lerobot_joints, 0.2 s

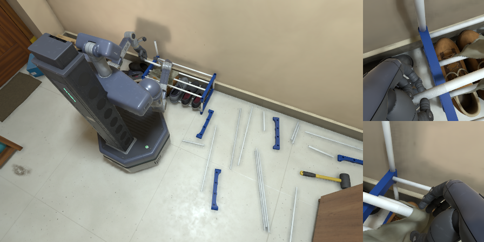R joints -28 27 10 69 10 -52 23, 581 60 268, 0 50 -87, 100 2 1, 40, tips 15 19 124, 21 73 126, 4 74 125, -12 74 121, -27 79 110. L joints 20 49 -19 51 29 -94 15, 564 231 283, -50 -39 -77, -81 -11 58, 2, tips 18 -35 106, 19 -59 107, 6 -45 63, -10 -43 55, -22 -42 51. Torso joints 41. Base. Camera -406 -697 1586, 40 26 -88, 46 -89 -5
{"right_j1.pos": -27.6, "right_j2.pos": 27.5, "right_j3.pos": 9.5, "right_j4.pos": 69.5, "right_j5.pos": 10.0, "right_j6.pos": -51.8, "right_j7.pos": 23.3, "right_grip.pos": 42, "right_thumb_x.pos": 15.0, "right_thumb_y.pos": 18.9, "right_thumb_z.pos": 124.4, "right_index_x.pos": 20.9, "right_index_y.pos": 73.3, "right_index_z.pos": 125.5, "right_middle_x.pos": 3.6, "right_middle_y.pos": 74.5, "right_middle_z.pos": 124.9, "right_ring_x.pos": -12.2, "right_ring_y.pos": 73.7, "right_ring_z.pos": 121.3, "right_little_x.pos": -27.2, "right_little_y.pos": 79.5, "right_little_z.pos": 109.5, "left_j1.pos": 20.0, "left_j2.pos": 48.6, "left_j3.pos": -18.6, "left_j4.pos": 50.8, "left_j5.pos": 28.5, "left_j6.pos": -93.9, "left_j7.pos": 14.6, "left_grip.pos": 2, "left_thumb_x.pos": 17.9, "left_thumb_y.pos": -34.5, "left_thumb_z.pos": 106.4, "left_index_x.pos": 18.6, "left_index_y.pos": -59.2, "left_index_z.pos": 107.4, "left_middle_x.pos": 6.4, "left_middle_y.pos": -44.6, "left_middle_z.pos": 62.7, "left_ring_x.pos": -10.3, "left_ring_y.pos": -43.3, "left_ring_z.pos": 55.5, "left_little_x.pos": -22.0, "left_little_y.pos": -41.9, "left_little_z.pos": 50.6, "t1.pos": 40.8, "forward.pos": 0.0, "left.pos": 0.0, "turn_left.pos": 0.0}

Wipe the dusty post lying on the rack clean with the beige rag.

{"right_j1.pos": -27.6, "right_j2.pos": 27.5, "right_j3.pos": 9.5, "right_j4.pos": 69.5, "right_j5.pos": 10.0, "right_j6.pos": -51.9, "right_j7.pos": 23.3, "right_grip.pos": 34, "right_thumb_x.pos": 15.0, "right_thumb_y.pos": 22.9, "right_thumb_z.pos": 124.4, "right_index_x.pos": 21.0, "right_index_y.pos": 67.8, "right_index_z.pos": 125.5, "right_middle_x.pos": 3.6, "right_middle_y.pos": 70.5, "right_middle_z.pos": 124.9, "right_ring_x.pos": -12.2, "right_ring_y.pos": 69.7, "right_ring_z.pos": 121.3, "right_little_x.pos": -27.2, "right_little_y.pos": 77.2, "right_little_z.pos": 109.5, "left_j1.pos": 20.0, "left_j2.pos": 48.5, "left_j3.pos": -18.5, "left_j4.pos": 50.8, "left_j5.pos": 28.6, "left_j6.pos": -93.9, "left_j7.pos": 14.5, "left_grip.pos": 0, "left_thumb_x.pos": 19.6, "left_thumb_y.pos": -52.4, "left_thumb_z.pos": 95.9, "left_index_x.pos": 22.2, "left_index_y.pos": -41.2, "left_index_z.pos": 94.4, "left_middle_x.pos": 6.4, "left_middle_y.pos": -44.6, "left_middle_z.pos": 62.7, "left_ring_x.pos": -10.6, "left_ring_y.pos": -43.6, "left_ring_z.pos": 55.2, "left_little_x.pos": -21.6, "left_little_y.pos": -41.8, "left_little_z.pos": 50.6, "t1.pos": 40.9, "forward.pos": 0.1, "left.pos": 0.0, "turn_left.pos": 0.0}
